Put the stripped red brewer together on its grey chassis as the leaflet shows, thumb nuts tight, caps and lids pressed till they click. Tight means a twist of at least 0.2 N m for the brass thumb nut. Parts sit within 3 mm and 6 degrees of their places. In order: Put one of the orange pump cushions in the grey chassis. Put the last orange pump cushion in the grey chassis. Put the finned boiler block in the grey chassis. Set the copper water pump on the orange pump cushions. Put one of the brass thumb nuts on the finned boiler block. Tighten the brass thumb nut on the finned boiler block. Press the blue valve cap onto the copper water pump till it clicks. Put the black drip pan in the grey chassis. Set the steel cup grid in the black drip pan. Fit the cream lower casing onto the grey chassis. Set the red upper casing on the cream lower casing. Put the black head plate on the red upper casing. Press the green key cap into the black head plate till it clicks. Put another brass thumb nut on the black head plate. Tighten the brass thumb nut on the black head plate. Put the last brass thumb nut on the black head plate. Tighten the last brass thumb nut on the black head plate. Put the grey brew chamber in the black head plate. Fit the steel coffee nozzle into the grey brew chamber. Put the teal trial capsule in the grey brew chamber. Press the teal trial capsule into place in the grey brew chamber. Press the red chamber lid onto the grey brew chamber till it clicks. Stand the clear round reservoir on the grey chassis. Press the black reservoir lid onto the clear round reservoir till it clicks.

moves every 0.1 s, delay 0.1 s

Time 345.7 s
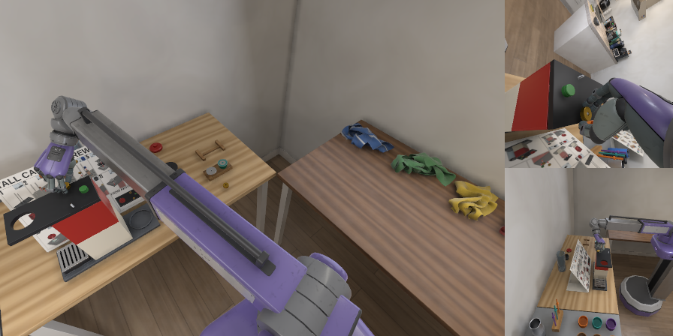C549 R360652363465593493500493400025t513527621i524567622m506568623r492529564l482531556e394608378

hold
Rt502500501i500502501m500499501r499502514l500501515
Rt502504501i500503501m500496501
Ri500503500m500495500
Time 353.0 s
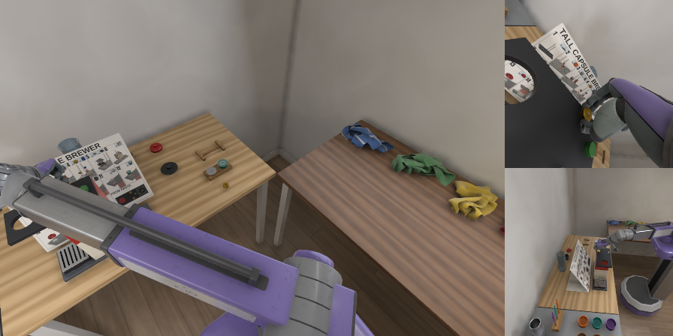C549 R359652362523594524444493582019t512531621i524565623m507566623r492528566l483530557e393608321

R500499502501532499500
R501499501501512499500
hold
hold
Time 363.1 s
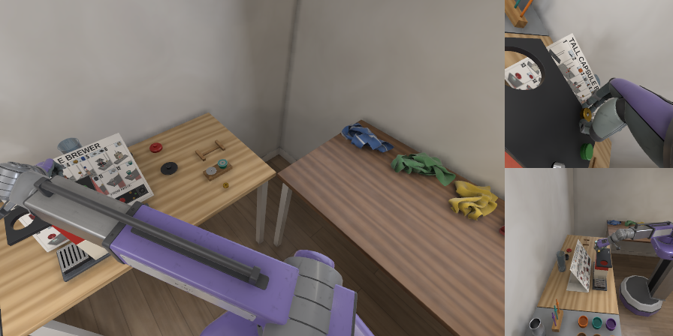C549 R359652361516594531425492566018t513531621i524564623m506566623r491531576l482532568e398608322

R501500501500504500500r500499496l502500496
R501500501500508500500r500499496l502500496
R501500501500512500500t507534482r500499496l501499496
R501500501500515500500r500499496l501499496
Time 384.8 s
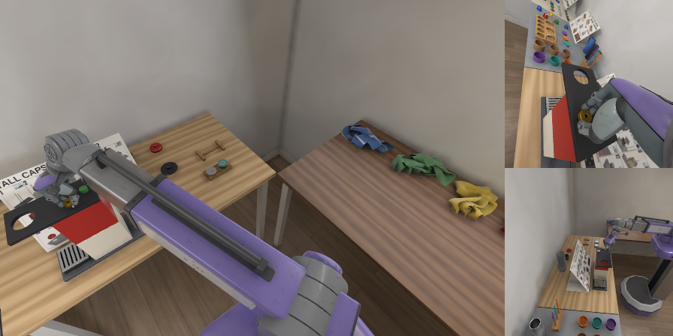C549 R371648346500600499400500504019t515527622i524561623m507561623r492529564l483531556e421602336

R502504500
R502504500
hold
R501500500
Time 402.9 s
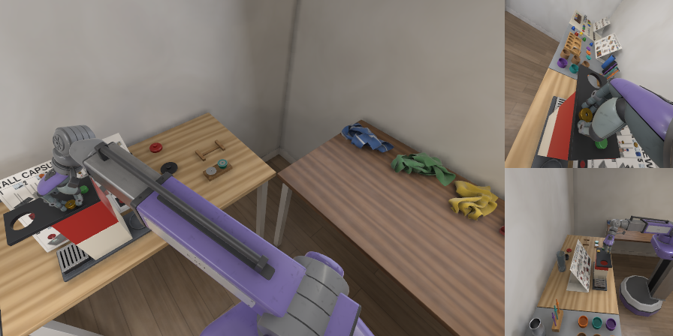C549 R372651346500600500404500472022t515528623i524564623m506565623r491531578l482532570e418605344

R502499500500526500500t501513496i499496499m500496499r501499496l502499496
R502499499500538500500t502514496i499495499m500495499
R501499499500547500500i499494499r500499496l502499496
R501499499501550500500r500499496l502500496
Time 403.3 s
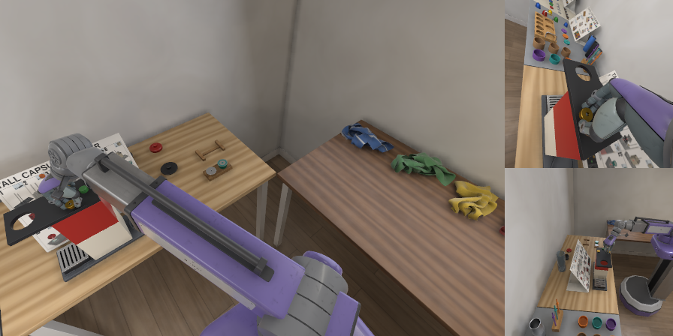C549 R372651346501600499403501523019t514530622i524564623m506565623r492530574l483531566e421605331

R501499498501550500500r500499496l501500496
R500499499501551500500m500495498r500499496l501499496
R500499499501551500500r500499496l500499496
R500499499501551500500t504512497r500499496
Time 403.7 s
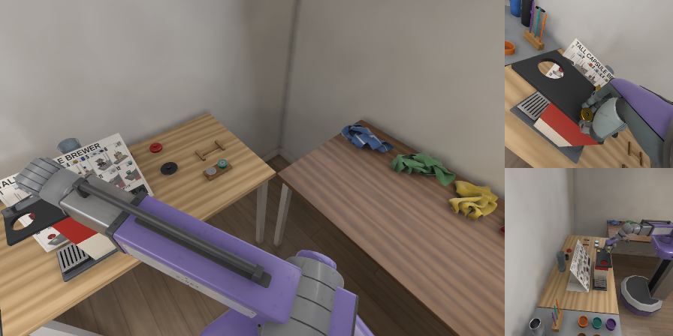C549 R372651345500600499437501577019t513530622i524564623m506565623r492529571l484530561e417605319

R500499499500551499500m499494498r500499496
R500499499500551499500r500500496l501501499
R500499500500551499500
R500499500500551499500t504511496i499493498r500500497l500501499
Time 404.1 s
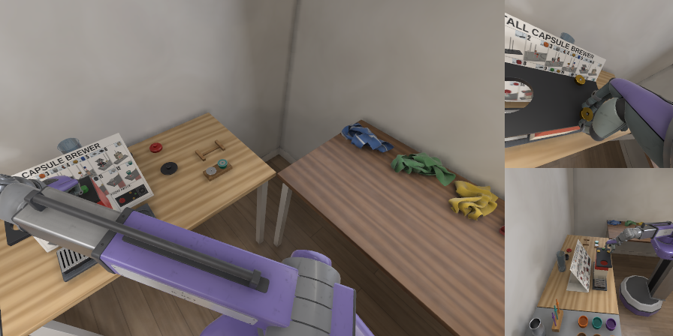C549 R372651345499600499516501599019t514531622i524565623m506565623r492528566l484531558e396604311

R500499500500547499500
R500499500500530499500
R500499500500512499500
Rt504510497r500501498
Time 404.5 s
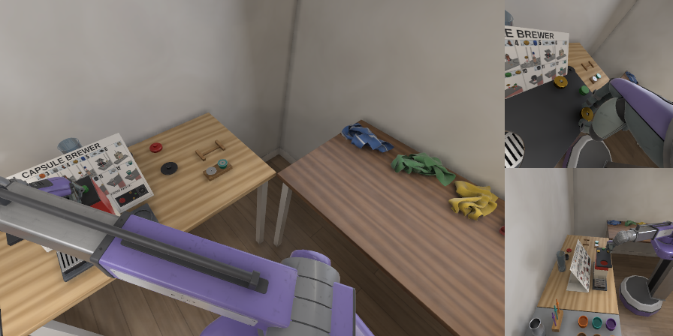C549 R372651345499600500557501582019t514531622i524565623m506565623r492528565l483531557e384604314

hold
Rt503508498i499494499m500495498
Rt501503499i500498499m500498499r500499500
R500499499500497500500t499500500i500501500m500501500r500499501
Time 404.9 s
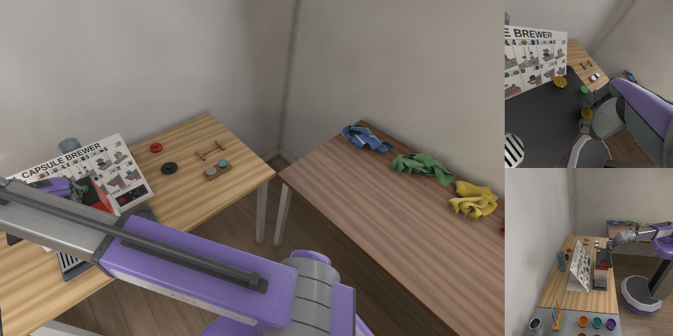C549 R372651345500600500557501582020t515531622i524565623m506565622r492529564l483531557e383604314

R500499499500486500500t500499500
R501499500500474500500m500501500
R502499500500462500500t500498500i500501500
R502499500500454501500t500497500i500502500m500502500
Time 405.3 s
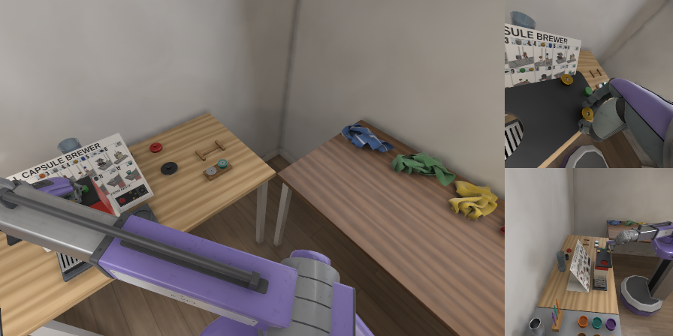C549 R372651345500600499526501597023t515529622i524567623m505568623r493528565l483531557e392604311

R502498500500450501500
R502498500500450501500i500501500
R502499500500450501500t500499500i500499500r500500501l500500501
R503499500500449502500t500499500i500499500r499501505l500499505
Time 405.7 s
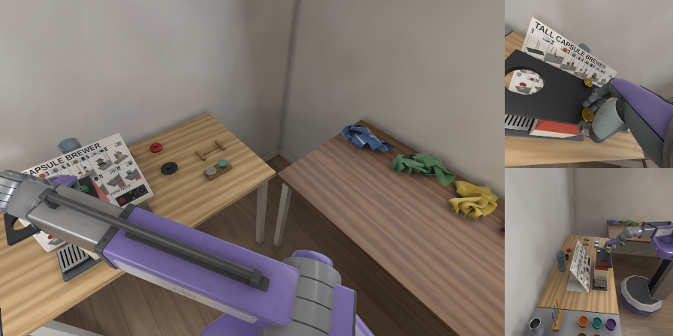C549 R372651345501600499454501589027t514527622i524569623m505569623r493528566l483531557e411604314

R503499501500449502500i499500500m501500500r499501506l500499507
R502499502500449502500i500501500r499503507l500501508
R501499502500449501500i500501500r499502505
R502499501499450501500r500502505
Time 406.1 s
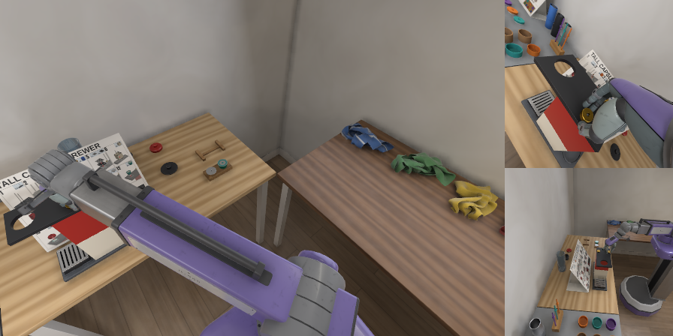C549 R372651345501600500409501542028t514526622i524569623m506569623r492530573l483531565e420605324

R502499501499449501500r500501503l500501502
R501499502499453501500t501500500l500501502
R501498501498470501500r500500501l499501504
hold
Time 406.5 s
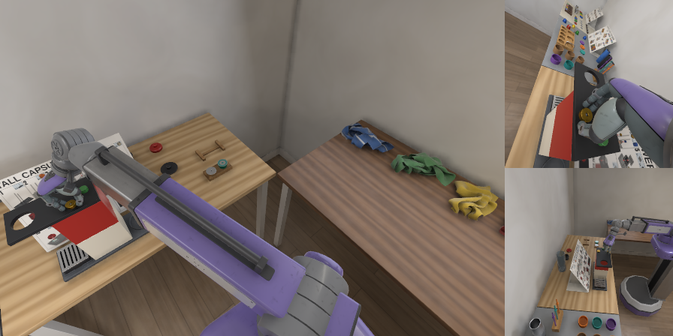C549 R372651345500600501404500472028t515526622i524569623m506569623r491531577l482532568e419604343

R502499500499498500500l500500502
hold
Rt500502500i500498500m500498500
Rt500505500i500495500m500495500l500500501
Rt500505500i500495500m500495500
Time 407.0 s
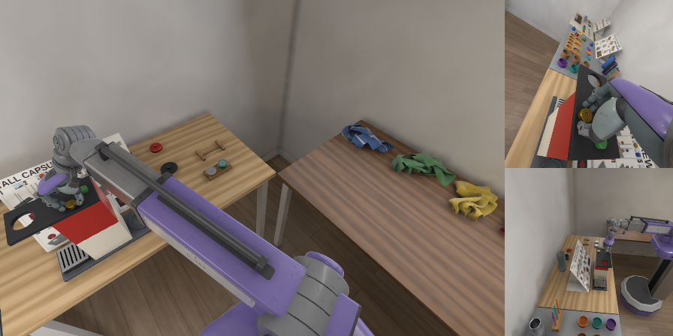C549 R372651346500600500404500471025t515527622i524567623m506567623r492531578l482532570e419605344

R501499500500501500500t500500499i500495500m500495500
R501499500500503500500t500504498i500499499m500499499l501500500
R501499500500513500500t501510497i499497499m500498498r500499497l501500497
R502499500500526500500t501514496i499496499m500496498r500499496l502499496
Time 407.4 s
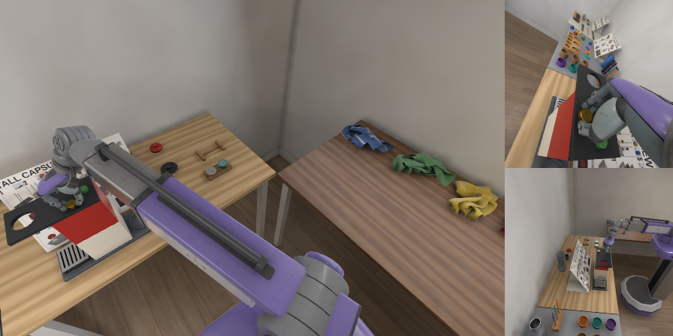C549 R372651346500600500403500475022t515527622i524565623m506565623r492531578l482532570e419605343

R502499499500538500500r500499496l502499496
R501499499500546500500t503512497i499495499r500499496l502499496
R501499499500550500500m499495499r500499496l501499496
R501499499501551500500m499495498r500499496l501499496
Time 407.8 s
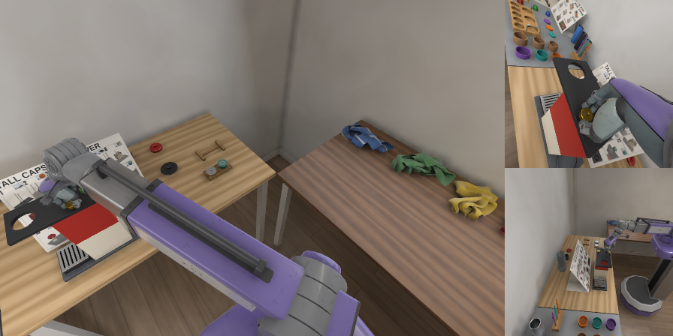C549 R372651346500600499405501531020t514530621i524564623m506565622r492530574l484531564e422605331

R500499499501552500500i499494499r500499496l501499496
R500499499501551500500r500499496
R500499499501551500500r500499496l500500498
R500499499500551499500t504511497r500499496l500501499
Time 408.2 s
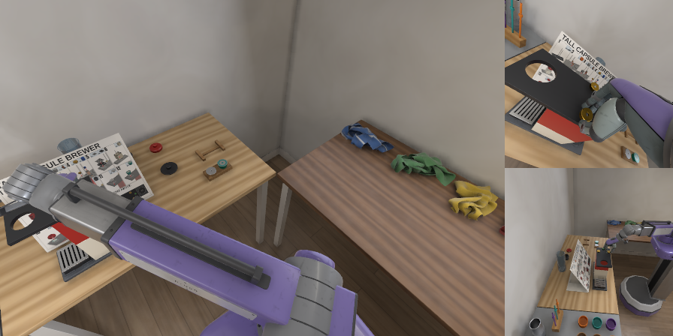C549 R372651345499600499452501588020t514530622i524564623m506565622r492528569l484529560e414605316

R500499499500551499500
R500499500500552499500m500494498r500500497l500501499
R500499500500551499500
R500499500500547498500
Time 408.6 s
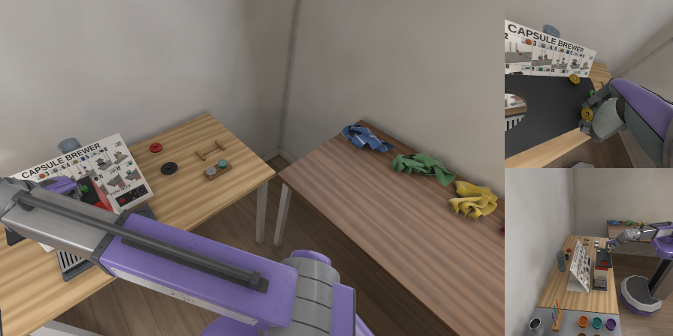C549 R372651346499600499533501594020t514530622i524565623m506565622r492528566l483531557e391604312

R500499499500530498500i499493498r500501497
R500499499500511499500
hold
hold
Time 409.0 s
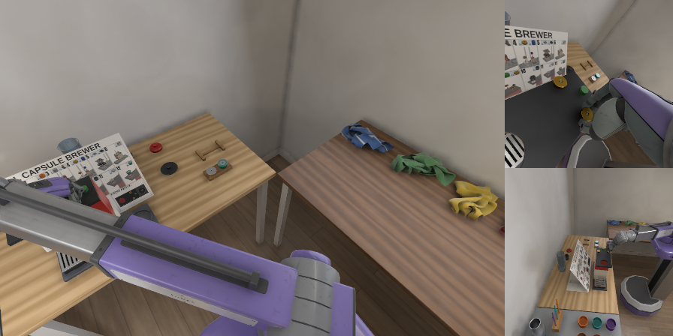C549 R372651345500600500557500582019t515531622i524565623m506566622r492529565l483531557e384604314

Rt502507498i499495499m500495499
R500499499500498500500t501502500i500498500m500498500r500500499
R501499499500487500500t500499500i500501500m500500499r500500501
R501499500500473500500m500500499r500500501
R501499500500461500500t500499500m500501500r500500499
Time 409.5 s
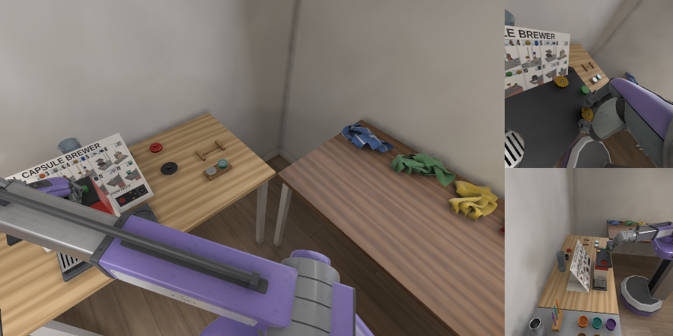C549 R372651345500600500551500586021t515530622i524566623m505567623r493529565l483531557e385604313

R501499500500453501500t500499500i500501500m500501500r500500499
R502499499500450501500t500498500i500502500m500502500
R503499500500450501500
R503499500500450501500
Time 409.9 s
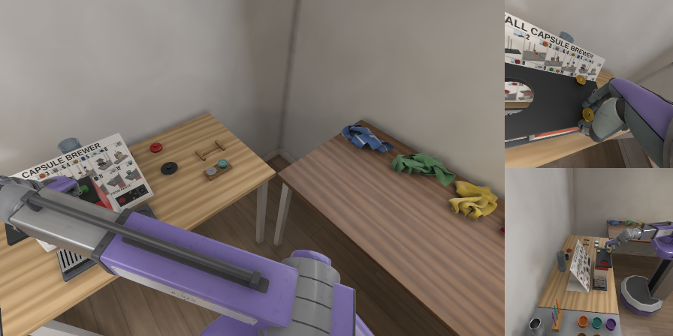C549 R371651345501600499488501599025t515528622i524568623m505569623r493529565l483531557e402604311

R502499500500450502500t500498500r499500503l499501504
R502499501500450502500m501499500r499501506l500500505
R503498502500450501500i500501500m501500500l500501509
R502498502499449501500l500500505
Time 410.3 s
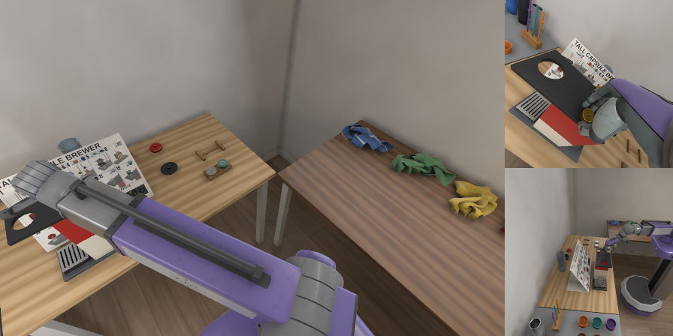C549 R372651345501600500425501566027t515526622i524568623m506569623r492529568l482531560e418605320

R501499501499449501500r500501503
R501499501499449501500r500501503l500501502
R502499501499453501500l500501502
R501499501499470501500r499501503l500501502
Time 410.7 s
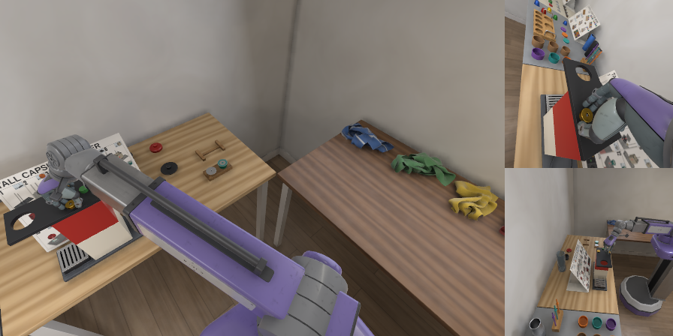C549 R372651345501600501401501488028t514526622i524569623m506569623r492530574l482532566e419604341

R501499501r499501503l500501502
Rl500501502
Rl500500502
R502499500499500500500t501502500i500498500m500499500l500500503
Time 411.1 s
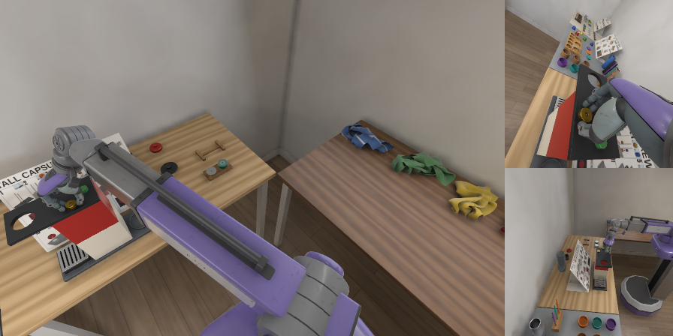C549 R372651346500600500404500471028t514526622i524569623m506569623r491531578l482533568e418605344

Rt501505500i500495500m500496500
Rm500496500
R501499499500501500500t500501500i500495500m500496500
R501499499500503500500t500501500i499499500m500501500
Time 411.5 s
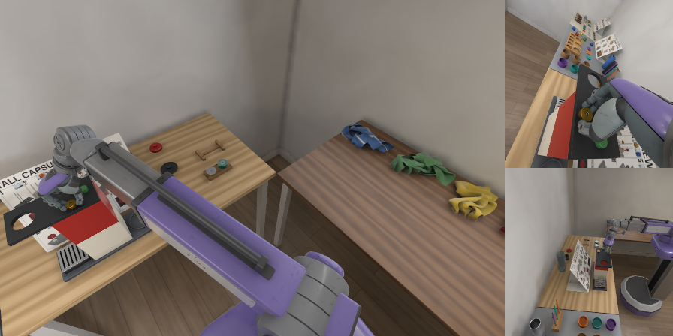C549 R372651346500600500404500471023t515528622i524566623m506566623r491532578l482532570e419605344

R501499500500513500500t501506498i499497499m500499499r500499498l501500500
R501499500500526500500t502512497i499496499m500496499r501499496l501499497
R502499499500538500500t502514496i499494499m500495499l502499496
R501499498500547500500i499494499m500496499r500499496l502499496
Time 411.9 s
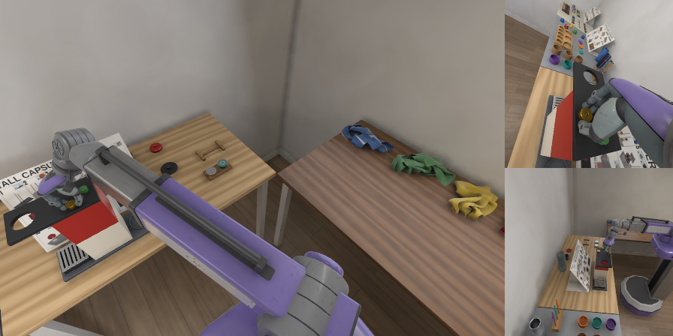C549 R372651346501600499400501497021t514529622i524565623m506565622r491531576l482532568e421605336

R501499498501550500500i499493498m500495498r500499496l502500496
R501499499501551500500r500499496l501499496
R500499499501552500500t504512496r500499496l501499496
R500499499501551500500t505512496i499494499r500499496l500499496
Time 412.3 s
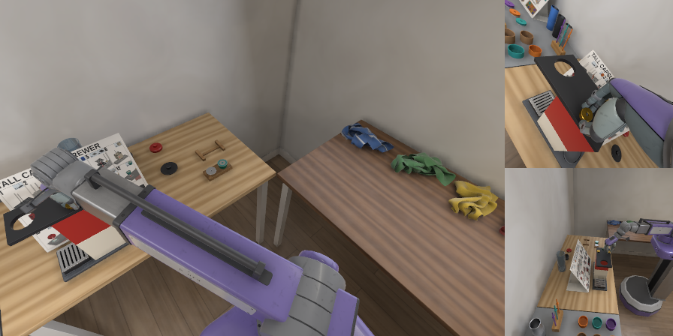C549 R372651346500600499423501564020t513530622i524565623m507565622r492530572l484531562e417605319

R500499499501551500500m499494498r500499496
R500499499501550500500r500499496
R500499499500551499500i499493499r500499496l500501499
R500499500500551499500
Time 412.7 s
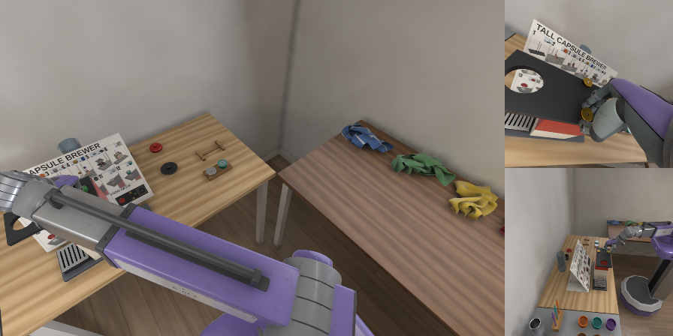C549 R372651345499600499487501599020t514530622i524565623m506566623r492528568l483530559e401605311

R499499500500552499500r500500496l500501499
R499499500500548499500
R500499499500531499500
R500499499
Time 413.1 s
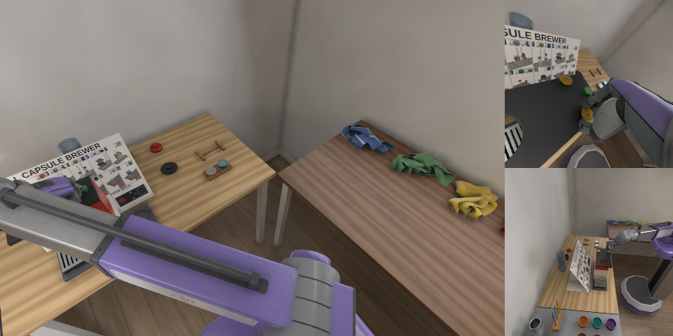C549 R372651346499600500554501584019t514531621i524564623m506566623r492528565l483531557e384604314

hold
hold
Rt502505499i499497500m500496499
R501499499499497500500t499500500i500499500m500501500r500500501
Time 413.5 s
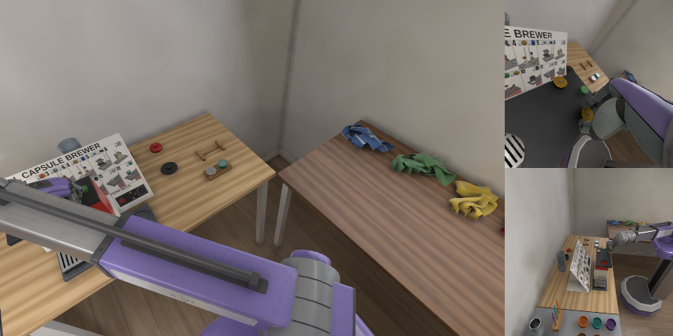C549 R371651345499600500557500582020t515530621i524565623m506566623r492528565l483531557e383604314

R501499499499486500500t500499500i500501500r500500501
R501499499500474500500r500500499
R502499499500462500500t500499500i500501500m500501500r500500499
R502499499500453500500t500499500
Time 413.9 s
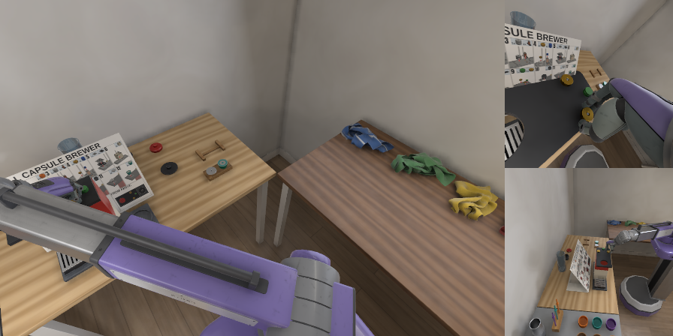C549 R372651345500600499526501597023t514529622i524566623m506568623r492528565l483531557e392604311

R502499500500449501500t500497500i500503500m500503500
R502499500500449502500t500498500i500502500
R503498500501449502500i500502500m500501500r500500502l500500502
R503498500501449502500t500499500i500502499m500499499r500501506l500500506
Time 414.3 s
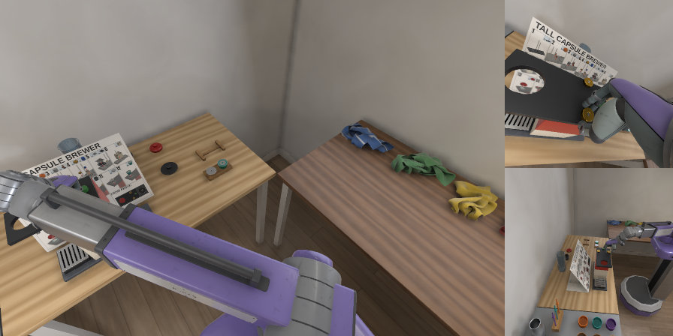C549 R372651345501600499453501588028t514527622i524569624m506571623r492528566l483531557e411605315

R502499501500450501500i500501500m501498500l500499507
R502499502500449501500t501499500r500500505l499501506
R502499502500449501500r499501503l500501504
R502499502499450501500r499501503
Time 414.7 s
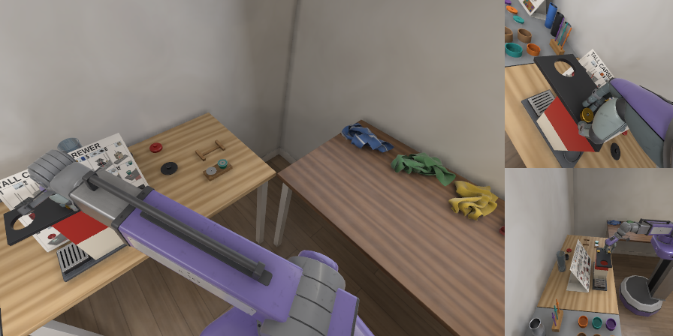C549 R372652345501600500406501534028t515526622i524570624m507569623r492529573l482531565e421605328

R501499501499449501500r500501503l500501502
R501498501499453502500r500501503l500501502
R501498501499470502500l500501502
R501499501499488501500r500501502l500500504
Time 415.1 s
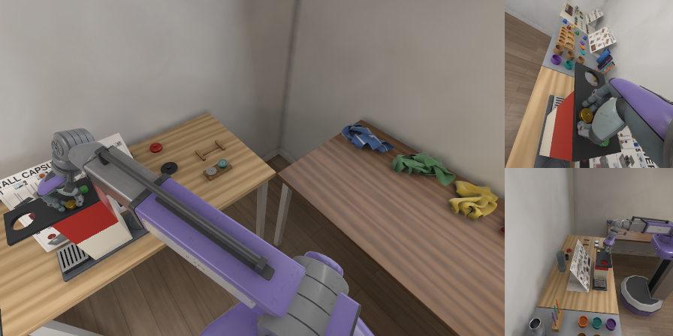C549 R372651345499600500404500473028t515526622i524570624m507569623r492530577l482532567e419605343

hold
Rl500500502
Rt500501501i500494500m500498500l500500501
Rt500504500i500492499m500494500
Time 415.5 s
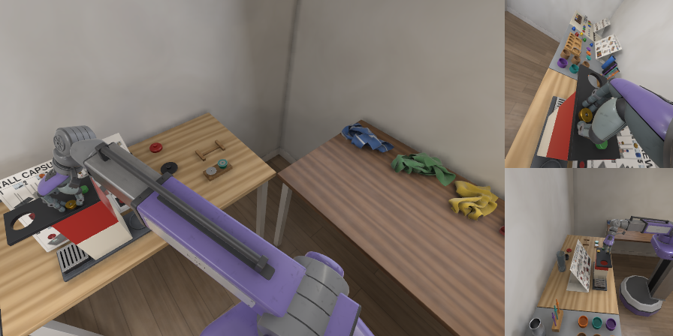C549 R372651346499600500404499471027t515526622i524568624m507568623r492531578l482532570e419605344

hold
R502499500500501500500t500501500i499498500m500498500
R502499500500503500500t500505499i499497500m500499499r500500499
R501498500500513500500t501510497i499495499m499497498r500499496l501500497
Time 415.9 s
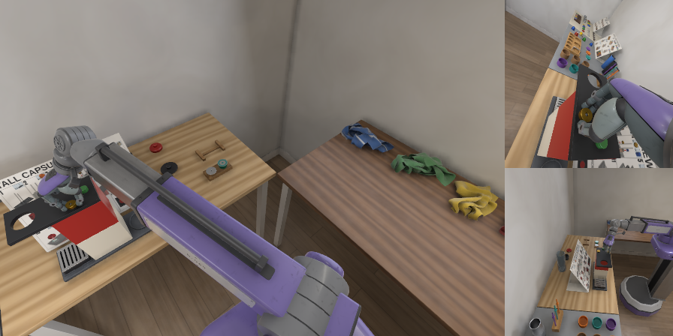C549 R372651346500600500404500473022t515528622i524564623m507565623r492531578l482532570e419605343

R501499500500526500500t501512496i499493498m499495497l502499496
R502499499500538500500r500499496
R501499499500546500500t502512497i499493499m500495499r500499496l501499496
R501499499500550500500i499492499r500499496l501499496
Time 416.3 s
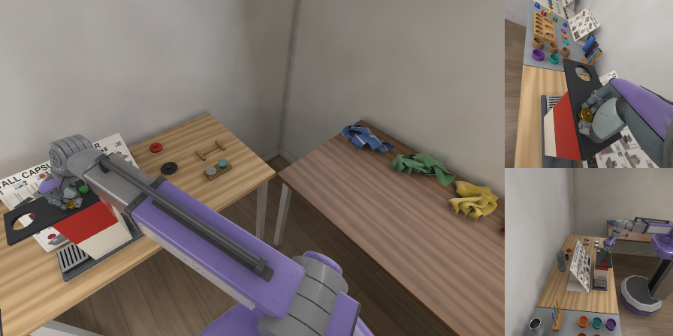C549 R372652346500600499403500524019t514529622i524563623m506564622r492530574l483531565e422605331

R501498499500550500500r500499496l501499496
R501499499501551499500r500499496l501500496
R501499499501550499500m500494498r500499496
R501499498501551499500r500499496l500500498
